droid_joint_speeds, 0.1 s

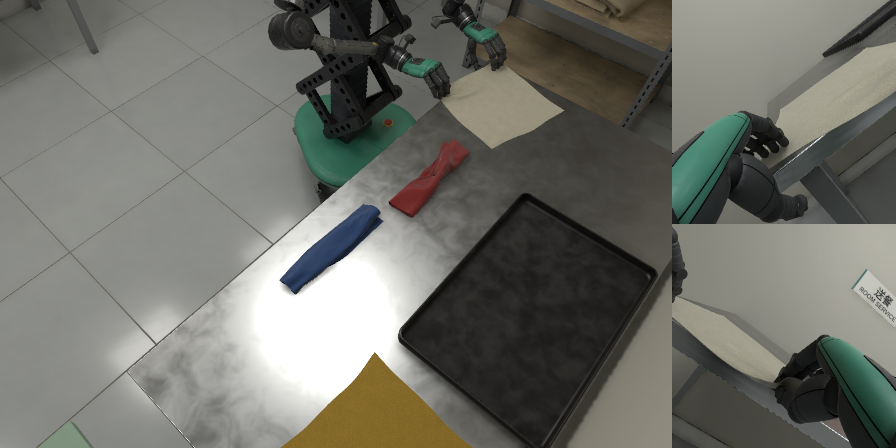R joints 32 49 -86 110 -59 -67 112, 444 -116 7, 71 6 -70, 69 7 72, 0, tips 15 48 121, 20 58 126, 4 55 125, -13 51 122, -28 52 109. L joints 14 42 -57 110 -42 -43 86, 463 87 -7, 53 -13 -84, -82 15 -55, 61, tips 15 -8 124, 21 -84 125, 4 -85 125, -13 -85 122, -28 -87 109. Torso joints 291. Base. Camera 1024 -1214 1042, -39 42 -82, 73 68 0

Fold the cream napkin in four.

[0.01, -0.01, 0.00, -0.01, 0.01, 0.01, 0.00, 1.00, 0.000, 0.000, 0.000, 0.000, 0.000, 0.000, 0.000, 0.000, 0.000, 0.000, 0.000, 0.000, 0.000, 0.000, 0.000, 0.02, -0.06, 0.01, -0.13, -0.04, 0.07, 0.04, 0.37, 0.000, 0.000, 0.000, 0.000, 0.000, 0.000, 0.000, 0.000, 0.000, 0.000, 0.000, 0.000, 0.000, 0.000, 0.000, 0.000, 0.000, 0.000, 0.00]
